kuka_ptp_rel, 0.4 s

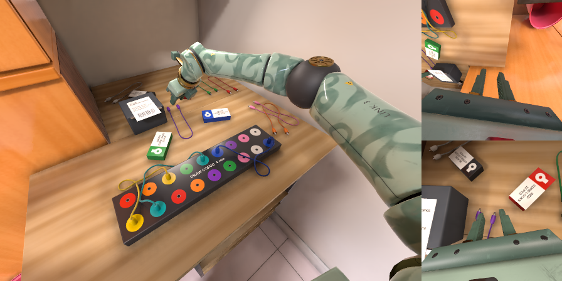R joints 110 18 -96 59 -110 59 -3, 783 -90 41, 51 28 -81, 51 -86 2, 33. L joints 114 72 -64 142 129 -120 110, 452 273 169, 50 -1 -87, 0 100 0, 26. Torso joints 153. Base. Head -20 47. Camera 232 -27 382, 64 -24 -73, -34 -94 0

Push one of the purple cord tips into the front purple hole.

R: PTP_REL {A1 -1.27, A2 -0.27, A3 -0.64, A4 0.28, A5 -1.81, A6 -1.36, A7 3.40}
